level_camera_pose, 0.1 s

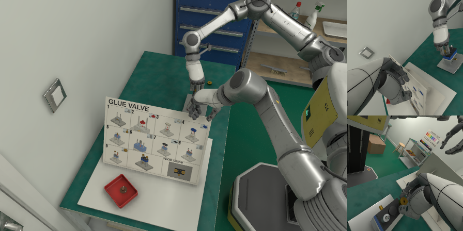R 127 806 833, 1 100 1, 18 1 -98, 16, tips 16 32 134, 27 65 136, 6 65 135, -11 47 60. L 117 645 547, 0 100 0, 86 0 -52, 24, tips 15 -30 134, 25 -71 135, 6 -71 135, -11 -72 131. Base. Camera 963, 2 77 64, 100 -2 0
R532701458501600501518501402016t500500500i500500500m500500500r500500500 L529661387500600500586500448024t500500500i500500500m500500500r500500500 B500500500

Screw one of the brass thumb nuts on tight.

R531701458500600500480500402001t502518495i497488496m500493497 Lr500501500
